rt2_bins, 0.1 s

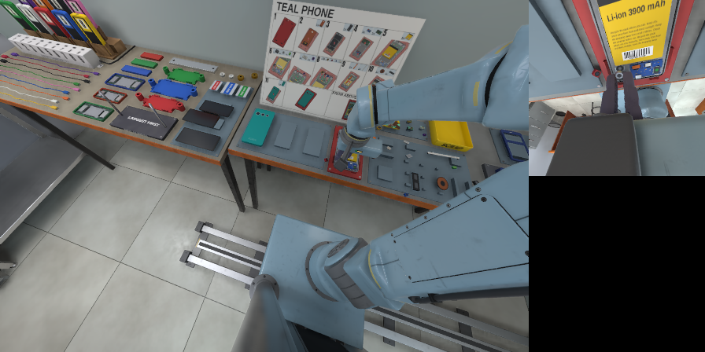R 356 77 859, 0 0 -100, 1 -100 0, 8. Base. Camera 0 204 1310, 44 14 -89, 31 -95 0

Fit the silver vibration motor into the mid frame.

0 128 128 126 128 128 128 255 128 128 128
